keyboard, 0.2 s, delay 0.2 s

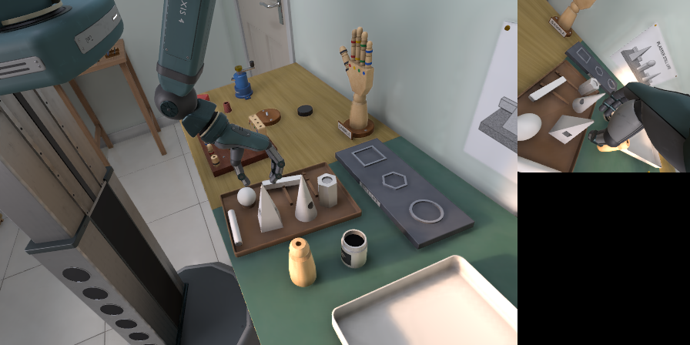R -76 450 508, 3 98 -19, 100 -2 8, 42, tips 15 19 124, 21 75 125, 4 76 125. Camera 602, -11 65 76, 99 17 0

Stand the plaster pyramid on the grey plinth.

> z3
